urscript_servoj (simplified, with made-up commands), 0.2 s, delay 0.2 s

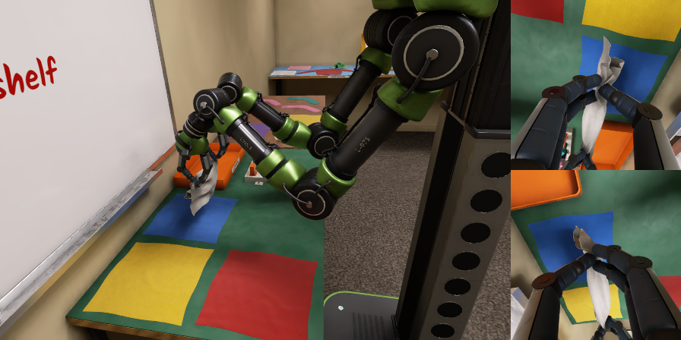R joints -20 26 105 -15 -93 -162, 606 -65 193, 0 0 -100, -100 7 0, 0, tips 0 -10 144, 12 4 146, -12 2 146. L joints -16 24 107 -13 -94 -164, 605 100 189, -1 0 -100, 100 9 -1, 0, tips 0 12 144, 12 -1 146, -12 -2 146. Torso joints 599. Base. Camera 252 822 614, 22 -86 -46, -98 -21 -6
right: servoj([-0.3443, 0.4522, 1.8376, -0.2678, -1.6306, -2.8324])
right: rq_move(255)
right: set_thumb([0.000, -0.010, 0.144])
right: set_index([0.012, 0.004, 0.146])
right: set_middle([-0.012, 0.002, 0.146])
left: servoj([-0.2740, 0.4245, 1.8744, -0.2308, -1.6358, -2.8684])
left: rq_move(255)
left: set_thumb([0.000, 0.012, 0.144])
left: set_index([0.012, -0.001, 0.146])
left: set_middle([-0.012, -0.002, 0.146])
set_torso([0.599])
set_base([0.000, 0.000, 0.0000])

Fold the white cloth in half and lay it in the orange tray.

right: servoj([-0.3117, 0.5618, 1.6492, -0.2485, -1.5420, -2.8355])
right: set_thumb([0.000, -0.006, 0.143])
right: set_index([0.012, -0.001, 0.144])
right: set_middle([-0.012, -0.001, 0.144])
left: servoj([-0.2453, 0.5339, 1.6858, -0.2136, -1.5473, -2.8717])
left: rq_move(254)
left: set_thumb([0.000, 0.007, 0.142])
left: set_index([0.012, 0.003, 0.144])
left: set_middle([-0.012, 0.002, 0.144])
set_base([0.000, 0.000, 0.0001])
